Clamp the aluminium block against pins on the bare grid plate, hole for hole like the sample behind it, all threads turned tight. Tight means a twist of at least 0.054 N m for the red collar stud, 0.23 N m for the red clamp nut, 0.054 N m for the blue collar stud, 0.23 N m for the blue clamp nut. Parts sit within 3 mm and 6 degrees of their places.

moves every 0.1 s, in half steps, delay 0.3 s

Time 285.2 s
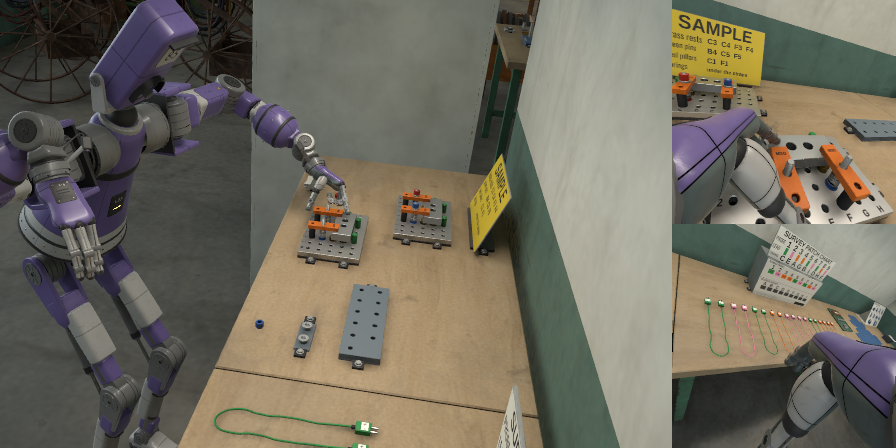C529 R404657499500600500564500423096t515488623i521606624m504606625r487607622e325651512 L513718677492569428401502513069t515510623i515396624m506456574r490459565e430660741

L498464487534510492500e504486498
L498470485535510491500
L499476483535510491500
L499480477535512491500
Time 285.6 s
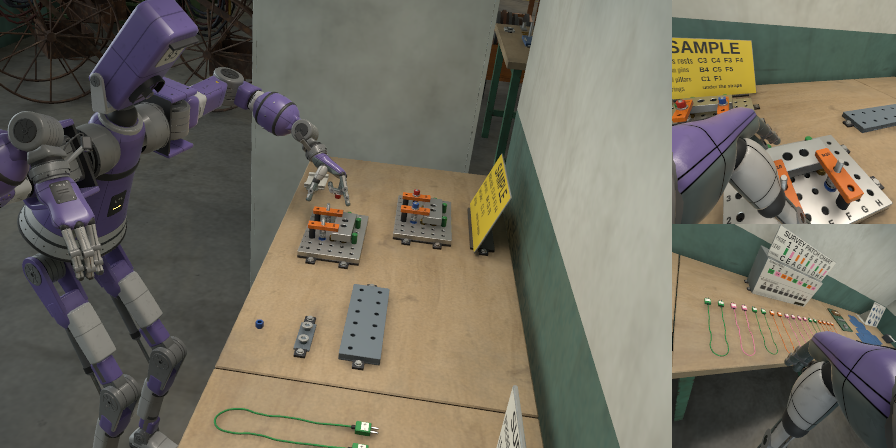C529 R404657499500600500564500423096t515488623i521606624m504606625r487607622e326651512 L513710676491582443402503520069t515511623i515396624m506456574r490460566e430654742

L498482469535512491500
L495488461535510491500
L493494454536510492500
L495496455534510492500
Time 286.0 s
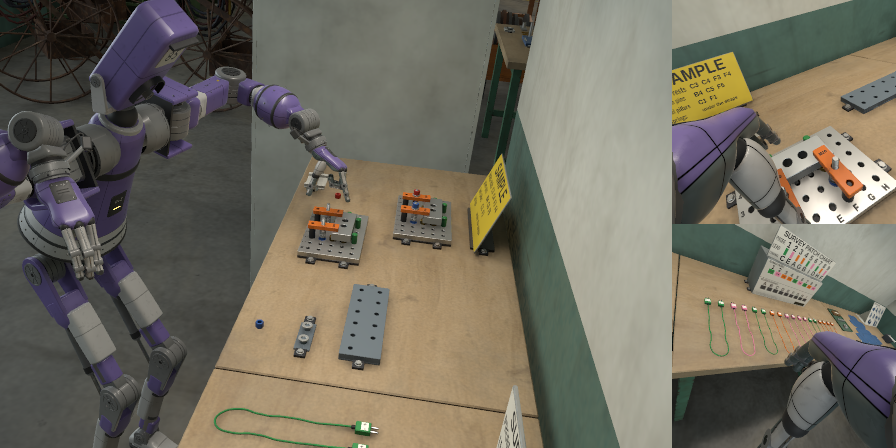C529 R404657499500600500564500423096t515488623i521606624m504606625r487607622e326651512 L513705672494594468404503529069t515511623i515396624m506456574r490460566e433653741

L496496462528510493500
L496498472519506493500
L498500487510502498500
L498500496503502500500
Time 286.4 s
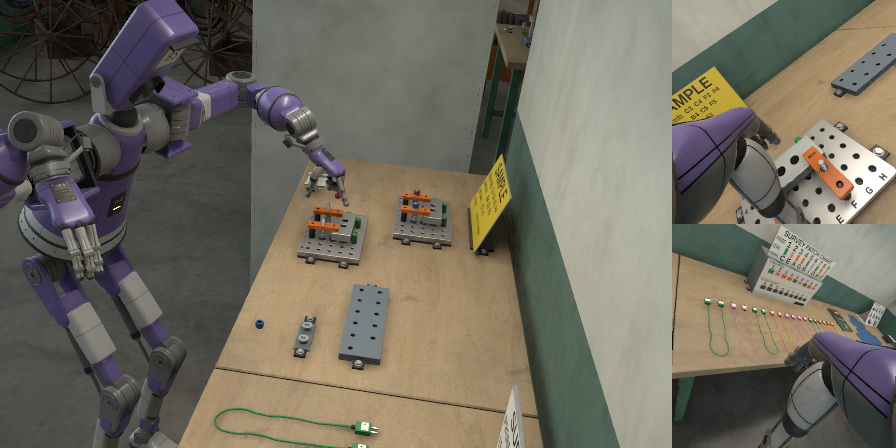C529 R404657499500600500564500423096t515488623i521606624m504606625r487607622e326651512 L512704663499600496407501537069t515511623i515396624m506456574r490460566e445654735

hold
hold
hold
hold
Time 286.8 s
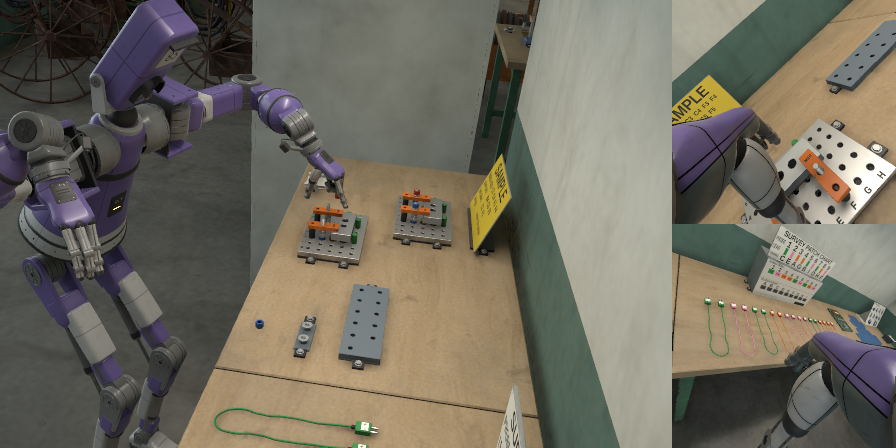C529 R404657499500600500564500423096t515488623i521606624m504606625r487607622e326651512 L511704661500600500408500539069t515511623i515396624m506456574r490460566e447654734

Li501500500m500500503
Li504499500m499498518
Lt500501500i507498500m498481539
Lt500502500i507497499m499449545
Lm501446531
Lm502458510
Lm501481500
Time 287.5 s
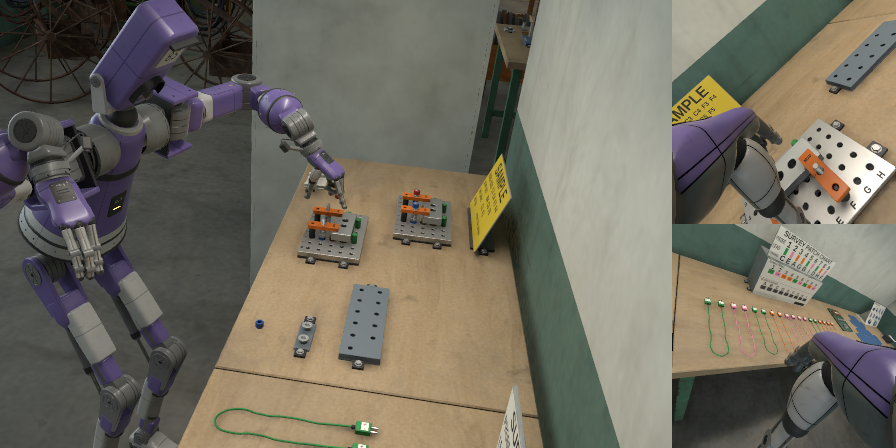C529 R404657499500600500564500423096t515488623i521606624m504606625r487607622e326651512 L511704661500600500408500539075t515511623i520396625m505447605r490460566e447654734

hold
hold
hold
hold
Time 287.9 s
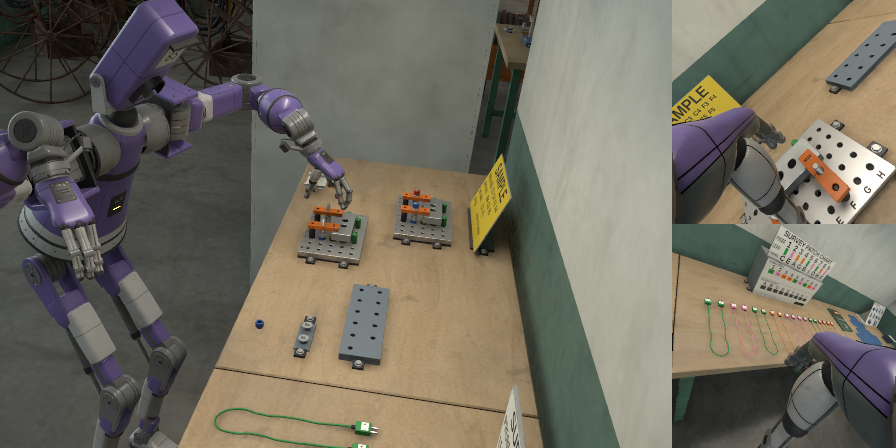C529 R404657499500600500564500423096t515488623i521606624m504606625r487607622e326651512 L511704661500600500408500539096t515512623i523399626m506396626r490460566e447654734

L499484486500498500500t500491501i501502499m500505500
L498472466t500485501i501507499m500511500
L496486435500496500500t500485501i501510500m500513500
L495510407500492500500t500487500i500511500m500512500e569508446
L494520393500492500500t500487500i500513500m500512500e579512426
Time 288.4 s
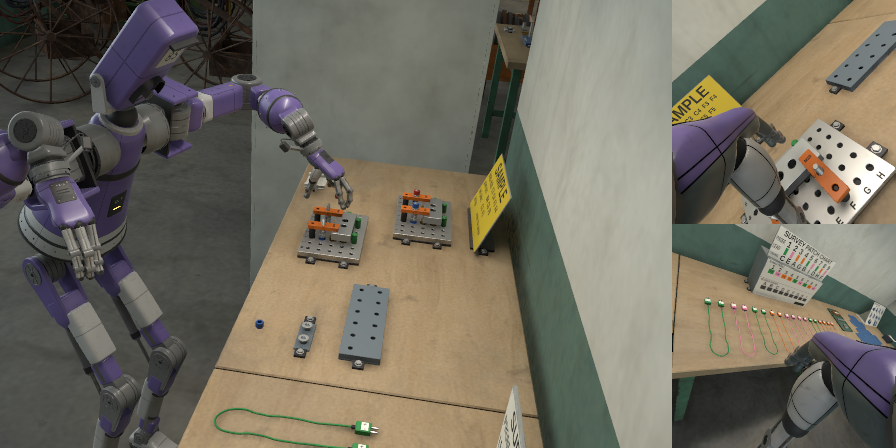C529 R404657499500600500564500423096t515488623i521606624m504606625r487607622e326651512 L511702659500600500407500538093t515507624i523400626m506397625r490460566e449655732

L494520390500492500500t500486500i500511500m500512500e577510419
L492520394500492500500t500487500i500512500m500512500
L492518394500492500500t500491500i500511500m500512500
L492522391500492500500t501500500i500502500m500501500
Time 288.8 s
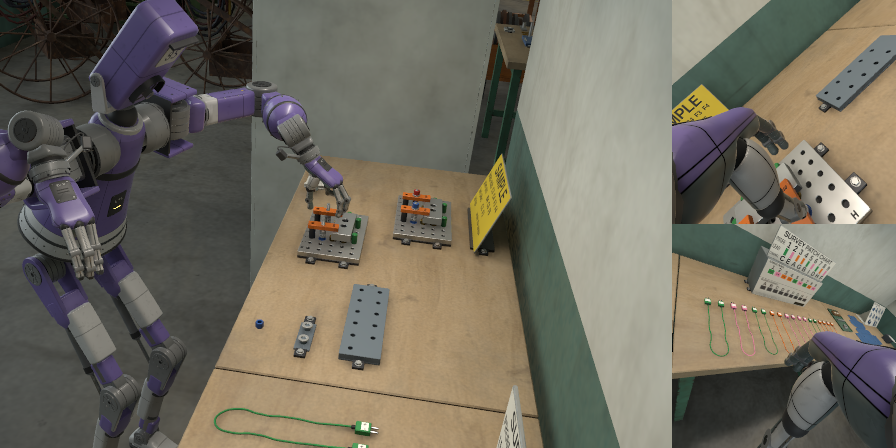C529 R404657499500600500564500423096t515488623i521606624m504606625r487607622e325651512 L510703642500600500406500534064t515491624i524414625m506411625r490460566e461656722

L492520391500492500500t501492498i499504499m500504499r500500498
L492520394500494500500t500498500i500503500m500504500r500501500
L492520394499494499500t500495499i500505499m500504499r500500499e528512391
L494520393499492499500t500502501i500500501m500500501r500500501e519508388
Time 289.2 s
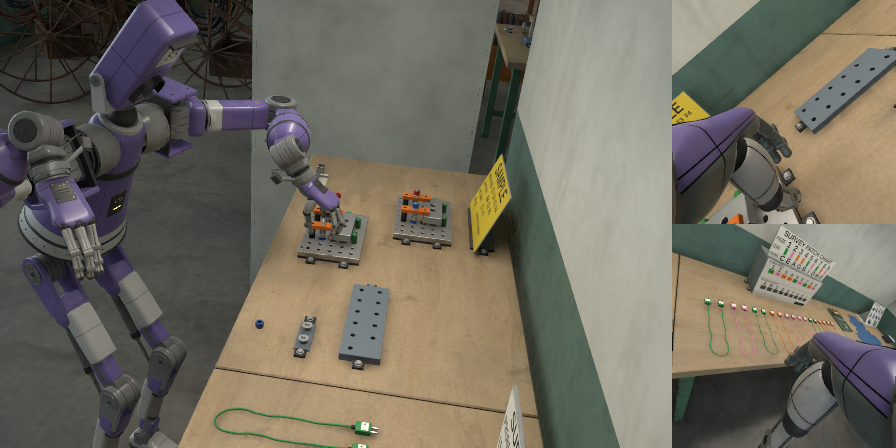C529 R404657499500600500564500423096t515488623i521606624m504606625r487607622e326651512 L508707618500600500404500528039t515479624i524426626m506425625r490460566e476660700

L494520393500492500500t500499500i500501500m500501500e510508386
L491522393500492500500t501491498i500505499m500505499r500500499
L492520391499492499500t500499500i500501500m500501500r500500501
L492520394499492499500t499504501r500500501
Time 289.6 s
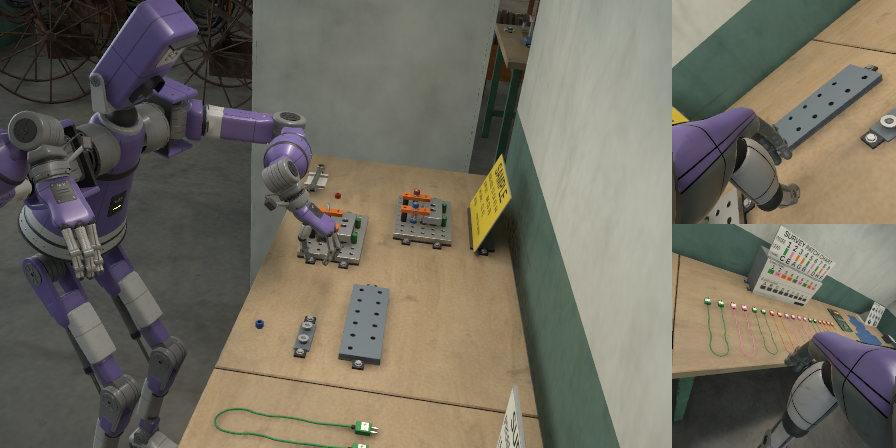C529 R404657499500600500564500423096t515488623i521606624m504606625r487607622e326651512 L507712591500600500402500521034t515476624i524428625m506427625r490460565e482663669

L493522400500494500500i500497501
L494530428500496497500
L498538460500498497500t500501500i500499500
L500528484
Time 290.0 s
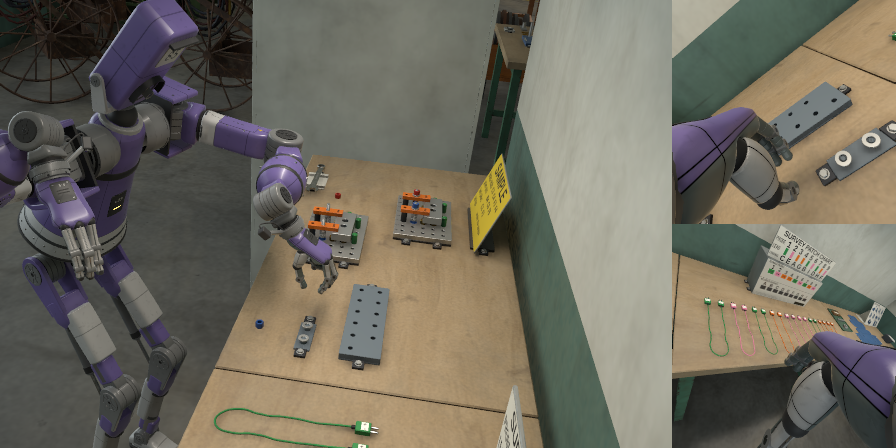C529 R404657499500600500564500423096t515488623i521606624m504606625r487607622e326651512 L505716570499600500401499516029t515474624i524430625m506429625r490460566e480666650

Le498498496
L500500500
hold
L501502499
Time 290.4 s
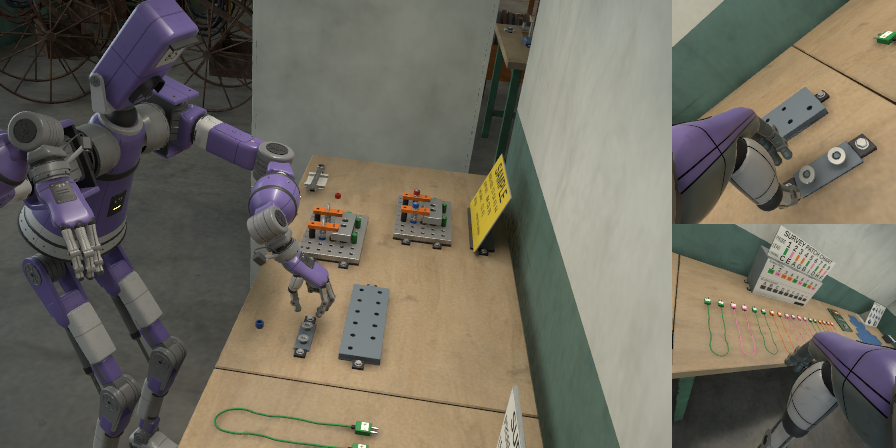C529 R404657499500600500564500423096t515488623i521606624m504606625r487607622e326651512 L504723559500600501401500513034t515477624i524429626m506428625r490460566e476670638

L501510490
L499520483
L499528486
L499530489
